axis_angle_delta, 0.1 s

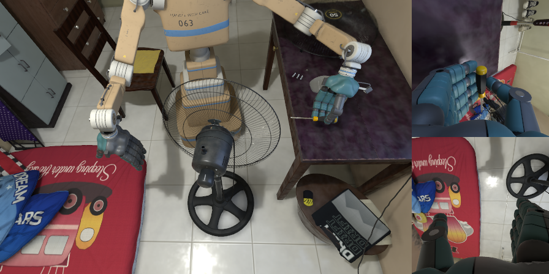R 662 -427 787, 4 -17 -98, 20 97 -16, 156, tips 0 -96 181, 43 93 184, 14 93 184, -14 93 184, -43 93 184. L 652 490 839, 50 -34 -80, 79 -21 58, 16, tips 0 25 179, 43 -17 184, 14 -17 184, -14 -17 184, -43 -17 183. Camera 1178 -23 1695, -52 -1 -86, 12 99 -9

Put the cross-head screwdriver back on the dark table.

right position: 0.0 0.0 0.0; rotation: 0.74 0.66 -0.12 0.1
left position: 1.1 1.4 -0.4; rotation: 0.47 0.86 0.20 9.8; gripper: 0.1; thumb: 0.0 -2.4 -1.0; index: 0.0 1.2 -0.4; middle: 0.0 1.2 -0.4; ring: 0.0 1.2 -0.4; little: 0.0 1.4 -0.6
